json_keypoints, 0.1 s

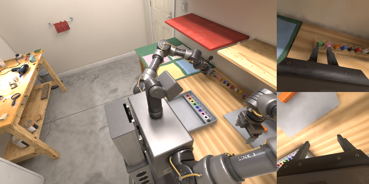R 452 -157 123, 0 0 -100, -34 -94 0, 92. L 702 352 73, 72 -1 -69, 0 -100 1, 27. Base. Camera -78 -355 860, 13 71 -70, 93 -33 -16
{"right": {"points": [452.1, -156.2, 243.1, 471.1, -104.0, 122.9, 433.2, -209.4, 123.3]}, "left": {"points": [615.7, 353.1, 156.3, 702.0, 329.0, 73.1, 702.0, 375.5, 72.7]}, "base": [0.0, 0.0, 0.000]}

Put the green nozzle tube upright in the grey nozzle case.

{"right": {"points": [464.0, -127.0, 252.7, 476.3, -93.5, 132.6, 451.9, -161.2, 132.8]}, "left": {"points": [617.3, 348.6, 156.9, 703.4, 325.1, 73.4, 703.4, 371.6, 73.3]}, "base": [0.0, 0.0, -0.002]}
